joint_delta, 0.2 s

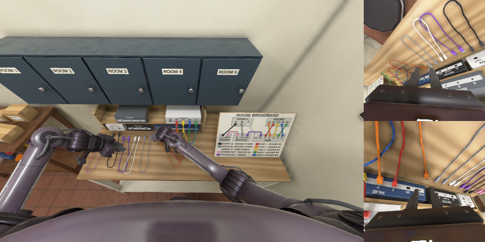R joints 25 -4 -52 70 -5 -56 30, 542 148 98, 49 29 -82, -51 86 0, 28. L joints -13 48 16 113 -82 -22 49, 411 318 184, 32 -33 -89, 71 70 0, 25. Torso joints 785. Base. Head 0 52. Camera 130 3 769, 61 0 -79, 0 -100 0

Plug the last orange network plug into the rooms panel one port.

R503488495463498533494500 B500500500
